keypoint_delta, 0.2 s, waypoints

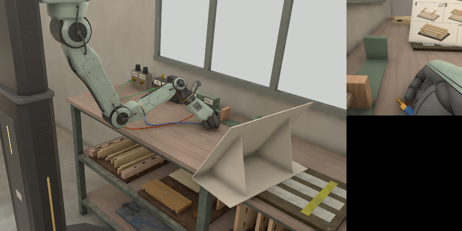R 228 695 1472, 47 85 26, 48 0 -88, 13, tips 22 34 129, 23 80 130, 8 52 89, -14 48 80. Base. Camera 694, 2 40 91, 100 -5 0

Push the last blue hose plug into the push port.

R500501499497500504501500497t500499500i500500500m500500500r500500500 B500500500
